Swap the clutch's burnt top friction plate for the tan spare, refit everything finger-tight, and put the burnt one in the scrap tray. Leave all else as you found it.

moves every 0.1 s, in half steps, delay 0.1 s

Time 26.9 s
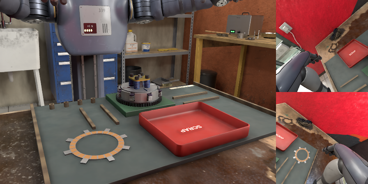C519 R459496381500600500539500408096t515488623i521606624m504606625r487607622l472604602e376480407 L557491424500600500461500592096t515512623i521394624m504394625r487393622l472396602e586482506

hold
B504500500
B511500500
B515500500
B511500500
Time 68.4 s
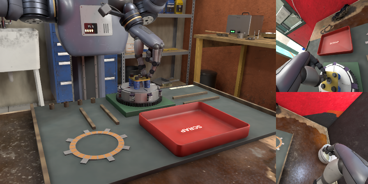C519 R416496376500600500501500400096t515488623i521606624m504606625r487607622l472604602e348486420 L510543415499600500409499541000t514463625i516444625m507455563r490457555l478458551e548456461

L501500502502390499500t505484495i502510496e455518466
L500500500502448499500t502493498i501505498
L502498499502536499500t500501500i500501500
L503496501501592502500t500503500i500499500e533476530
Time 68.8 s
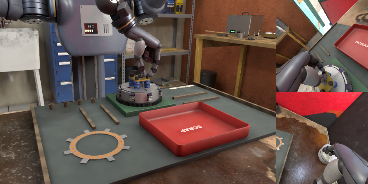C519 R416496376500600500501500400096t515488623i521606624m504606625r487607622l472604602e348486420 L509543415500600500403500478000t514463625i516443625m507455563r490457555l478458551e540460454

L503496501501608502500t500503500i500498500e555488539
L500496500502610499500t500503500i500497500e577508544
L500498500500608500500
L501498502500608500500i500499500
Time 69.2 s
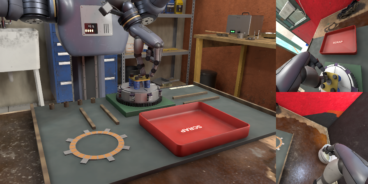C519 R416496376500600500501500400096t515488623i521606624m504606625r487607622l472604602e348486420 L510542415500600500414500551004t514468625i516441625m507455563r490457555l478458551e552459462

L499496503500608500500i499499500m500500503r500501502l500500502e583512571
L498498501500606500500m500501507r500502506l501502505
L500500500501602502500t501500499m500501504r500502505l501503506e568524571
L502502499501594502500i500499500m499501506r500501507l500501503
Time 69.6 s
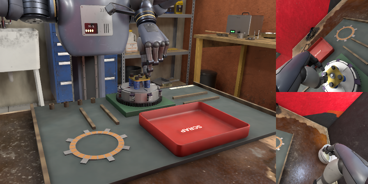C519 R417496376500600500501500400096t515488623i521606624m504606625r487607622l472604602e348486420 L510542415500600501469500595006t514469625i516440625m507455564r490458556l478458552e569462476

L502500499499578503500m499501505l500500502
L500500500501566502500r500500504l500500502e519508527
L500500500500562500500m500500502
L501498497498560501500m500499502r500500502e523542509
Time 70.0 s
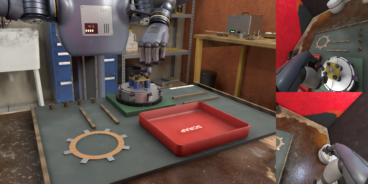C519 R417496376500600500501500400096t515488623i521606624m504606625r487607622l472604602e348486420 L509542415500600501539499592006t515468624i516438625m506457572r490459564l478460557e577465486

L501500497500562500500l501500501e530576499
L502500499500564500500m500500501e524590491
L501500502500570500500e514596482
L501500502500582500500l500501501e500602466
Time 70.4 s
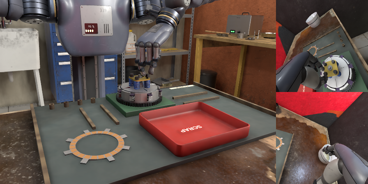C519 R417496376500600500501500400096t515488623i521606624m504606625r487607622l472604602e348486420 L509542415500600500577499564006t515468624i516438625m506456574r490459566l479460559e582479486

L500502500500592500500
L500502500500602500500
L498500501500608500500
L498500501500610500500e441510424
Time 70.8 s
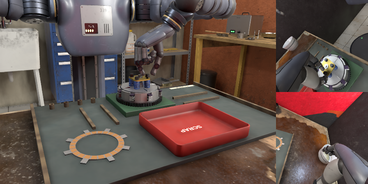C519 R417496376500600500501500400096t515488623i521606624m504606625r487607622l472604602e348486420 L510542415501600500599499512006t515468624i516438625m506457574r490459566l479461559e579495476

L500502500499610498500e436494426
Re497494503 L500502500499610498500e431486430
Re501506497 L500504500499610498500e428480440
L502504499499610496500e428454446
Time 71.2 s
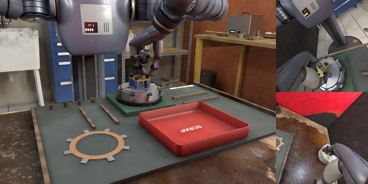C519 R417496376500600500501500400096t515488623i521606624m504606625r487607622l472604602e348485421 L509542415499600500576500435006t515468624i516438625m506457574r490459566l479461560e565496460

L501502497499610496500t500496500i500505500e431430460
L502502499499610496500e435428469
L503502501499598498500e452450482
L503502501499558498500t500496501i500500499
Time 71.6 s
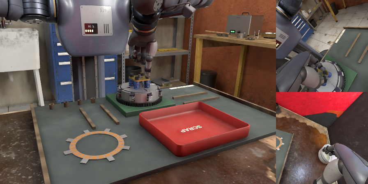C519 R416496376500600500501500400096t515488623i521606624m504606625r487607622l472604602e348487420 L509543415499600500492500400002t515466624i516441626m506457574r490459566l479461560e551484451

L502502499t500498500i501504499
L502500499500502500500t501493497i502509497m500500498r500500498l500499498
Lt501488495i502514496m500500497r500500497l501500497
L500500500500490500500t502487495i502514495m500500497l501499497
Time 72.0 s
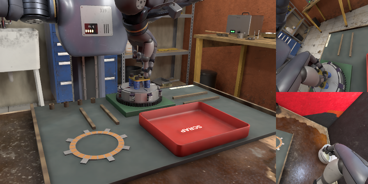C519 R417496376500600500501500400096t515488623i521606624m504606625r487607622l472604602e348487420 L510543415500600500466500406000t515465625i516443625m506457574r490459566l479461559e548482450

L502500499500450500500m500500497r500500497l501499497e515506507
L500500500500410500500m500500497r500500497e532508516
L500500500500394500500m500500497l500500498
L500500500498390501500m500500497r500500497l500500498e557500536
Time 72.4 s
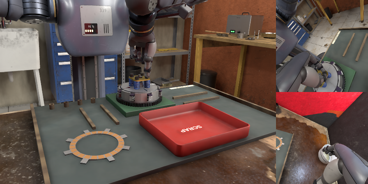C519 R416496376500600500501500400096t515488623i521606624m504606625r487607622l472604602e348487420 L510543415500600500502500400000t515464624i516444625m506456570r490459562l479460555e551483452

L500500500498390501500
L501500497500390500500m500500497r500500497l500499498e570496561
L501500497501390502500e569490568
L502500499498390501500t503487496m500500497r499499497l500499498
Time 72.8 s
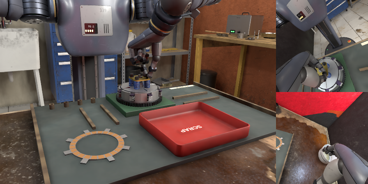C519 R416496376500600500501500400096t515488623i521606624m504606625r487607622l472604602e348487420 L509543415501600500575499433000t515464624i516444625m506456567r491459559l479460553e565483462

L502500499498390501500e558474579
L502500499498392501500e541456574
L502500499498396501500m500499498r500499499l500499499
L500500500498402501500e500422551
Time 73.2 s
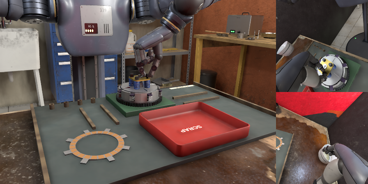C519 R417496376500600500501500400096t515488623i521606624m504606625r487607622l472604602e348487420 L509543415501600501600499510000t515464624i516444625m507456564r490459557l478459551e576476477

L500500500499424503500
L500500500498448501500
L500500500500460500500
L500500500500464500500e444422498
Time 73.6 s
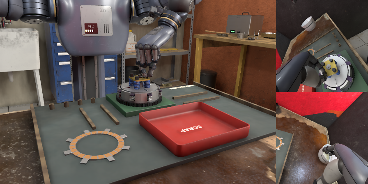C519 R417496376500600500501500400096t515488623i521606624m504606625r487607622l472604602e348487420 L509543415500600500578500563000t516464624i516444625m507455563r490458556l478458551e574461485

L500500500500462500500e427414494
L500500500499462498500e433430493
L501500502500468500500e457460495
L501500502500472500500e476480498
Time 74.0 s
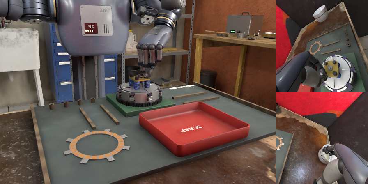C519 R416496376500600500501500400096t515488623i521606624m504606625r487607622l472604602e348486420 L510543415501600500557500582000t516464624i516444625m507455563r490458556l478458551e561445484

L500500500500472500500
L500500500500472500500e513512499
L500498500500472500500e532528501
L500498500501472502500e532532499
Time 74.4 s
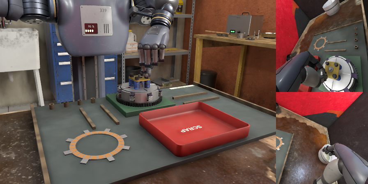C519 R416496376500600500501500400096t515488623i521606624m504606625r487607622l472604602e348487420 L510543415501600500539500592000t516464624i516444625m507455563r490458556l478458551e559443484

L500498500500472500500e525528497
L500498500500466500500
L500498500500438500500
L500498500500418500500e484516457
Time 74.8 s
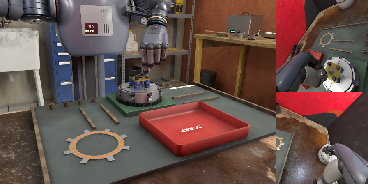C519 R417496376500600500501500400096t515488623i521606624m504606625r487607622l472604602e348487420 L510543415500600500516500599000t516464624i516444625m507455563r490458556l478458551e564449483

L499498498500442500500
Le495508487
hold
L501500502
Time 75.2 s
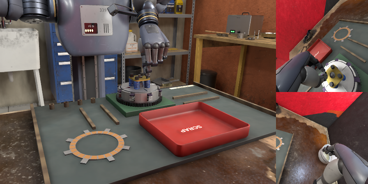C519 R416496376500600500501500400096t515488623i521606624m504606625r487607622l472604602e348487420 L510542415500600500476500597000t516464624i516444625m507455563r490458556l478458551e562451477

hold
L500502500
L500504500t501490497i502509497r500499500
Lt500497499i500503499
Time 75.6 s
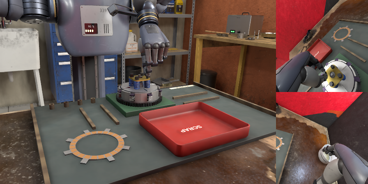C519 R416496376500600500501500400096t515488623i521606624m504606625r487607622l472604602e348487420 L510543415500600500476499597000t516464624i516444625m507455563r490458556l478458551e562452477

Lt500501500i500499500r500501500
Lt500502500i499498500r500501500
Lt500503500i499497500
hold
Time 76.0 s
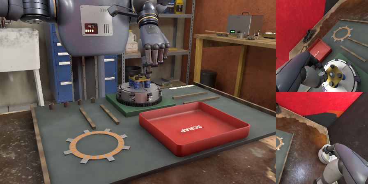C519 R417496376500600500501500400096t515488623i521606624m504606625r487607622l472604602e348487420 L510543415500600501476499597002t516466624i516443625m507455563r490458556l478458551e562452477

Li500498500
Li500498500m500500502r500502502l500501501
L500496500m500501507r500501506l501502505
L498470501500510500500m500501505r500501505l500502504
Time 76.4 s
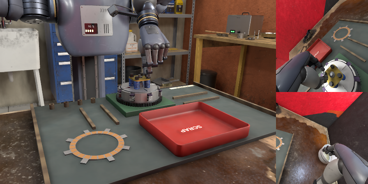C519 R417496376500600500501500400096t515488623i521606624m504606625r487607622l472604602e348487420 L510543415500600501476499597005t516468624i516440625m507455564r490459557l478458551e562452477

L497444503500524500500i500499500m500503505r500500504l501502506
L495456504500550500500m500500505r500500502
L493482503500574500500t499500500m500500505r500500502l501501504e539512541
L493498503500576500500r500500502l500500502e533518530
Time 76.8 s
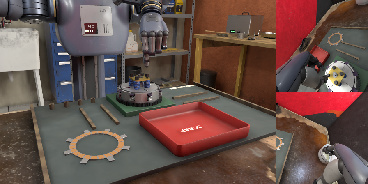C519 R416496376500600500501500400096t515488623i521606624m504606625r487607622l472604602e348487420 L509535416500600501504499600005t516468624i516438625m507457571r490460562l479461557e566450484

L493500503498570501500m500500502r500500502l500500502e532532518
L493504503500568500500r500500502e547564506
L493506503500568500500r500500502e554596495
L493508503500570500500e548614486
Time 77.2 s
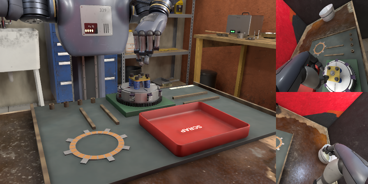C519 R416496376500600500501500400096t515488623i521606624m504606625r487607622l472604602e348486420 L507535416500600501555499584005t515468624i516438625m507457574r490460565l479461560e574458488

L494506502500572500500e535618478
L493506503500582500500e512602465
L489508506500592500500e494578455
L487506505500598500500e477552445
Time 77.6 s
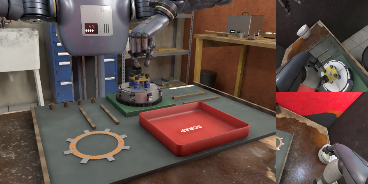C519 R417496376500600500501500400096t515488623i521606624m504606625r487607622l472604602e348486420 L505536417500600501592499539005t515468624i516438625m507457574r490460566l479461560e581482483

L488506502498600501500e462536435
L488508502498602501500e452526430
L489508504499602498500e440514427
L487508505499600498500e435508431
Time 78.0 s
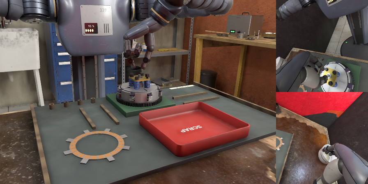C519 R417496376500600500501500400096t515488623i521606624m504606625r487607622l472604602e348486420 L503538418500600500594500465005t515468624i516438625m507457574r490460566l479461560e574491469

L487508505499600498500e431494436
L489506504501602497500e426490440
L489506504501600497500e426490447
L491506504499592498500e436476460
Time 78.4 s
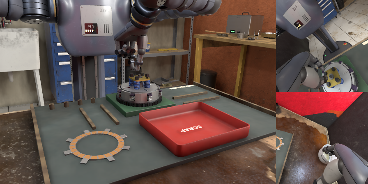C519 R417496376500600500501500400096t515488623i521606624m504606625r487607622l472604602e348487420 L500539419500600500543500410005t515468624i516438625m507457574r490460566l479461560e559491455

L493506503499580498500e445458474
L495504504500552500500e465464486
L499500503500520500500
hold
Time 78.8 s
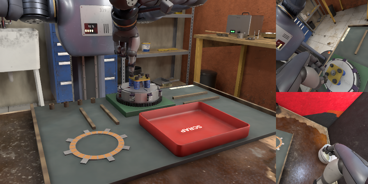C519 R416496376500600500501500400096t515488623i521606624m504606625r487607622l472604602e348487420 L498540419500600500496500400005t515468624i516438625m507457574r490460566l479461560e547485449

hold
L500516500
L499528498t500496500i500504500
L500520500
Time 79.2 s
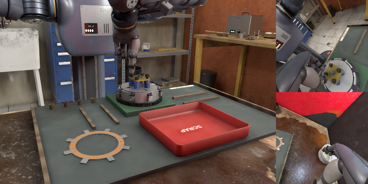C519 R416496376500600500501500400096t515488623i521606624m504606625r487607622l472604602e348486420 L498542419500600500495500400005t515468624i516438625m507457574r490460566l479461560e547485449

Lt500496500i500505500
Lt500495500i500505500
Li500500499
Lt500494500i500499500
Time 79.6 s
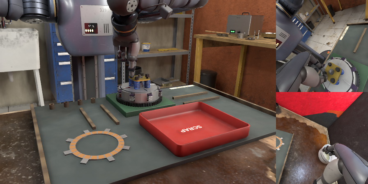C519 R416496376500600500501500400096t515488623i521606624m504606625r487607622l472604602e348486420 L498544419500600499495499400000t515465625i516442626m507457574r490460566l479461560e547486449

L500504500t501495498i501506498
Lt501491497i502512497m500500498r500500498l500500498
Lt501486494i503518494m500500497r500500497l501500497
Lt501489496i502514495m500500497
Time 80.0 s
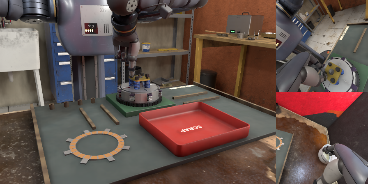C519 R416496376500600500501500400096t515488623i521606624m504606625r487607622l472604602e348486420 L498544419500600500495500400000t515464625i516443626m507457573r490460565l479461559e547486449

Lt501491497i502511497m500500497r500500497l501499497
Lm500500497r500500497
hold
Lt501490497i502510496m500500497r500499497l500500498
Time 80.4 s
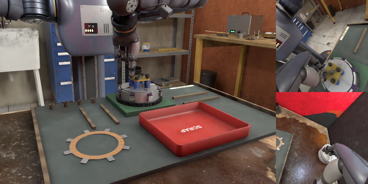C519 R416496376500600500501500400096t515488623i521606624m504606625r487607622l472604602e348486420 L498543419500600500495500400000t515464624i516444626m507457569r490460561l479460556e547487449

Lt501489496i502511495m500500497
L502504499500492500500t501487496i502513495l500500498
L502504499500456500500m500499498r499499498l500499498e525500514
L502504499498418501500
L502504499498400501500t502486495i502514495m500499498e564502540
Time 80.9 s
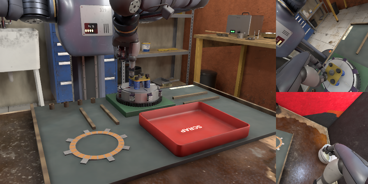C519 R416496376500600500501500400096t515488623i521606624m504606625r487607622l472604602e348487420 L498544419500600500501500400000t515464624i516444625m507457566r491459559l479460554e549487450

L499502498500394500500t504486495r500499499l500499499
L499502498500394500500e571496557
L499502498499394503500e569488564
L502502499499394503500m500499499r500499499l500500499
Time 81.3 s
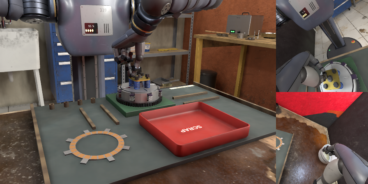C519 R417496376500600500501500400096t515488623i521606624m504606625r487607622l472604602e348487420 L498544419501600500576499434000t514463624i516444626m507455564r490458557l478458552e563486459

L502502499499396503500e553472567
L501504497499398503500
L501502497501400502500e524440557
L502502499501414502500
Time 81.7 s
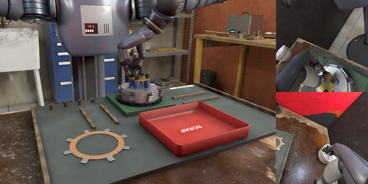C519 R417496376500600500501500400096t515488623i521606624m504606625r487607622l472604602e348487420 L498544419501600500600499507000t514463624i516444626m507454563r490457556l478458551e575480474

L499502498498428501500
L499502498498434501500e456396514
L500502500500446500500
L500502500500462500500e427402500
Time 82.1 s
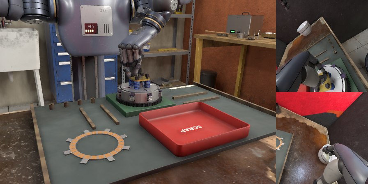C519 R417496376500600500501500400096t515488623i521606624m504606625r487607622l472604602e348487420 L498544419500600500579500561000t514464624i516445626m507454563r490457556l478458551e571461480

L501502497500472500500
L501502497500476500500e408418494
L501504502502476499500t504485495e435448497
L501504502501476497500e504504500
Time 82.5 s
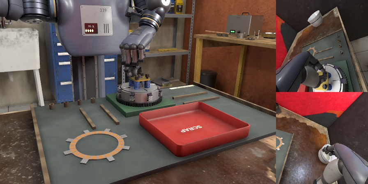C519 R417496376500600500501500400096t515488623i521606624m504606625r487607622l472604602e348486420 L498544419500600500562500578000t514464624i516445625m507454563r490457556l478458551e555442480

L502502499500474500500
L504502499498474501500t506485496
L502504499500464500500
L500502500499438498500e509526479
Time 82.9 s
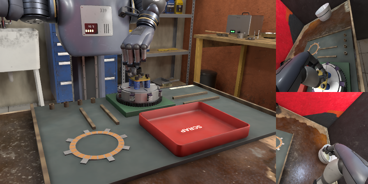C519 R417496376500600500501500400096t515488623i521606624m504606625r487607622l472604602e348487420 L498544419500600500547500588000t514464624i516445626m507454563r490457556l478458551e558445480

L502502499500414500500
L502502499500402500500e448498449
L502502499500396500500
L499504498499394498500e436518434
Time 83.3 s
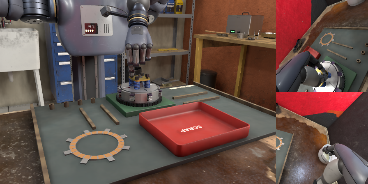C519 R417496376500600500501500400096t515488623i521606624m504606625r487607622l472604602e348486420 L498544419499600500500500600000t515464625i516445625m507454563r490457556l478458551e555448474

L500502500501396497500e466560427
L500502500502396499500e466562432
L502504499502396499500
L501502502502396499500
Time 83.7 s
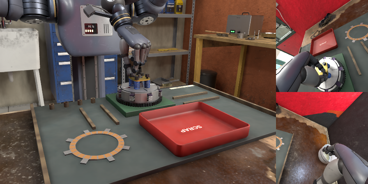C519 R416496376500600500501500400096t515488623i521606624m504606625r487607622l472604602e348487420 L498544419499600500429500570000t515465625i516445625m507454563r490457556l478458551e545456460

L498502501502396499500e445514467
L500502500502396499500e450510474
L500502500502416499500t503489496i502509497
L500500500503494501500t501497499i500502499
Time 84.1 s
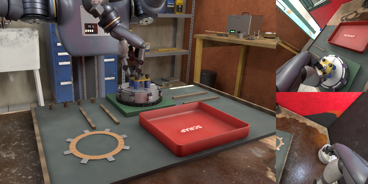C519 R416496376500600500501500400096t515488623i521606624m504606625r487607622l472604602e348487420 L499544419500600499401500490000t515465625i516445625m507454563r490457556l478458551e534459452

L500500500503570501500t501501500i500499500e528494513
L500498500500604500500t501503500i500498499
L500496500500610500500t500504500i500497500
L499496498502608499500t499504500i499495500m500500501
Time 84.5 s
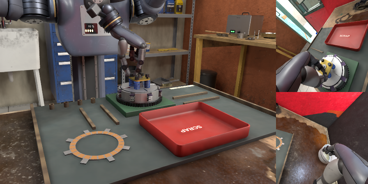C519 R416496376500600500501500400096t515488623i521606624m504606625r487607622l472604602e348487420 L499543419500600500402500521003t516466625i516443625m507454563r490457556l478458551e538459454

L500496500500608500500i499496500m500499503r500502504l500501501
L501496502500608500500t500500499m500502506r500501503l501502505e586502557
L501498502500608500500t500499500m500504506r500502507l501501504
L498500501500608500500m499502506l500501503e588520567
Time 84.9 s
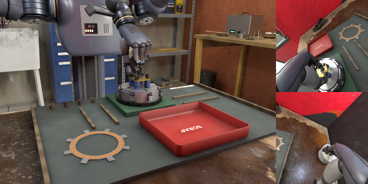C519 R416496376500600500501500400096t515488623i521606624m504606625r487607622l472604602e348487420 L498543419500600501450499587008t515470625i515439625m507454566r490459559l478460552e554458464

L500500500501606502500t500499500m499500505r500500504l501502503
L502498499501592502500r500500502l501502503e556516556
L502500499501576502500r500500502
L499500498500568500500m500500502
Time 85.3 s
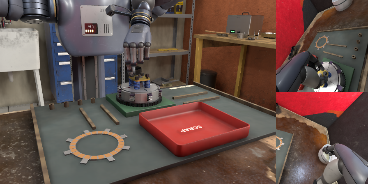C519 R417496376500600500501500400096t515488623i521606624m504606625r487607622l472604602e348487420 L498543419501600501518499598006t515469625i515438625m506457572r490459564l479461556e570462478

L501500497498564501500m500500501r500500502l500499501
L501500497498560501500e523534509
L501500497500560500500e532568499
L500500500500564500500l500499501e532598490
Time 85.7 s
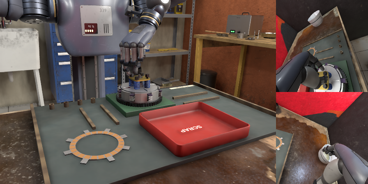C519 R416496376500600500501500400096t515488623i521606624m504606625r487607622l472604602e348487420 L498542419501600500568500573006t515468624i515438625m506457574r490459566l479461559e574466481

L501500502500572500500l500500501e526612484
L501502502500578500500e506612470
L500502500500588500500e482592453
L500500500500602500500
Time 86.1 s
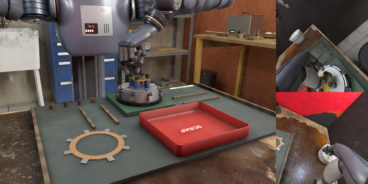C519 R417496376500600500501500400096t515488623i521606624m504606625r487607622l472604602e348487420 L498542419501600500596499529006t515468624i515438625m506457574r490459566l479461560e579488477

L500500500500608500500
L500502500500610500500e436514426
L500502500499610498500e425490428
L500504500499610498500e423486433
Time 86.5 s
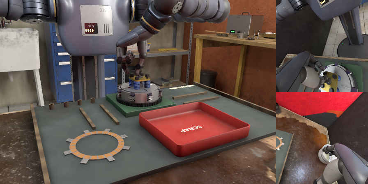C519 R417496376500600500501500400096t515488623i521606624m504606625r487607622l472604602e348486420 L498543419499600500588501452005t515467624i515438625m506457574r490459567l479461560e569498463

L500504500499610498500e422484440
L500504500499610496500e424452452
L502502499497610497500t500496500i501504500e428430463
L502502499499608496500e432426474
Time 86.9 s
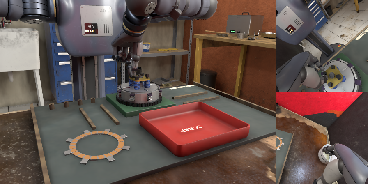C519 R417496376500600500501500400096t515488623i521606624m504606625r487607622l472604602e348487420 L498544419499600500523500403006t515468624i515438625m506457574r490459567l479461560e553492451

L502502499499580498500t500495500i501504500e452444486
L502502499500536500500t499501500i500504500
Lt500496499i500504499r500500499
Lt501492497i501507497m500500497r500500497l500499498
